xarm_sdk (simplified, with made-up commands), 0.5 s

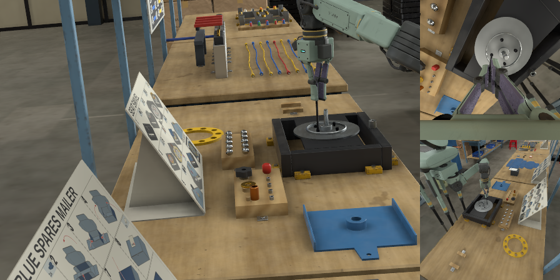R 567 -1 179, 1 3 -100, -84 -55 -3, 4. Base. Camera 797 1758 614, 4 -96 -29, -100 -1 -9
arm.set_servo_cartesian([566.5, -1.4, 179.4, -178.5, 1.1, -56.8])
arm.set_gripper_position(27)
base.move(0.0, 0.0, 0.0)

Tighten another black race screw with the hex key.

arm.set_servo_cartesian([570.6, -4.0, 179.4, -178.5, 1.2, -120.2])
arm.set_gripper_position(0)
